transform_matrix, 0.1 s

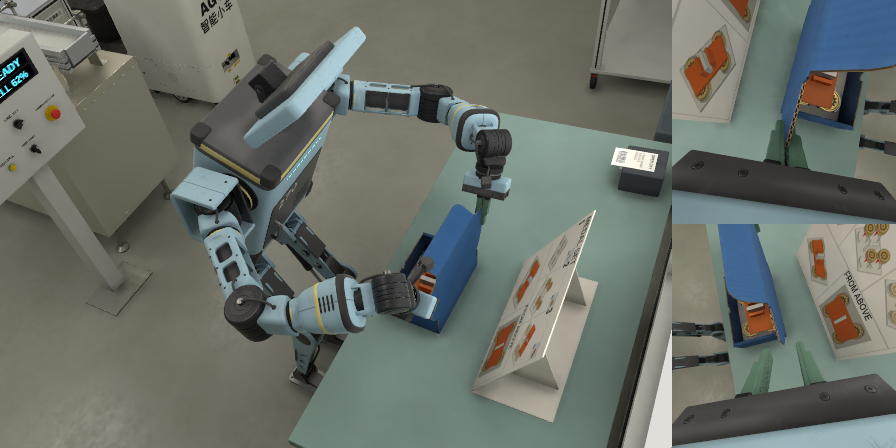R 599 -240 238, 3 54 -84, 100 -7 -1, 34. L 600 111 152, 1 -44 -90, -100 -2 0, 2. Base. Camera 1001 -964 1423, -43 53 -73, 86 48 -16
right matrix: 0.064 0.997 0.031 0.599 0.838 -0.071 0.542 -0.240 0.542 -0.009 -0.840 0.238; gripper: 0.034
left matrix: 0.015 -1.000 0.009 0.600 -0.899 -0.018 -0.438 0.111 0.438 -0.002 -0.899 0.152; gripper: 0.002
base: 0.000 0.000 0.000

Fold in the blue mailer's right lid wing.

right matrix: -0.001 1.000 -0.001 0.602 0.838 0.001 0.546 -0.253 0.546 -0.001 -0.838 0.225
left matrix: 0.017 -1.000 0.008 0.600 -0.899 -0.018 -0.438 0.113 0.438 0.000 -0.899 0.152; gripper: 0.000
